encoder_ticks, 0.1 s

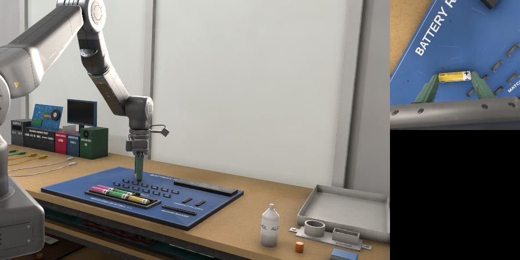R joints -36 67 62 0 51 60, 606 314 36, 0 0 -100, -41 -91 0, 62. Torso joints 529. Base. Camera -28 -804 368, 61 78 -14, 79 -61 5
1641,2806,2756,2048,2629,2732,62,529,0,0,2048

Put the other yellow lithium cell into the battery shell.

1641,2802,2757,2048,2632,2733,56,529,0,0,2048
